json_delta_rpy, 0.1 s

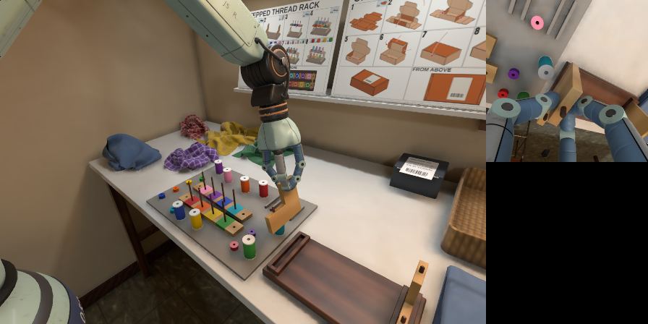R 488 -175 931, -4 -24 -97, 1 -97 24, 5, tips 0 -17 146, 3 5 145, -7 5 144. Base. Camera 108 -431 1228, 62 64 -46, 69 -72 -8

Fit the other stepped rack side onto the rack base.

{"arm": {"position": {"x": -11.6, "y": -9.2, "z": -7.4}, "rotation": {"roll": -1.2, "pitch": 0.3, "yaw": 0.0}, "grip": 0.06}}
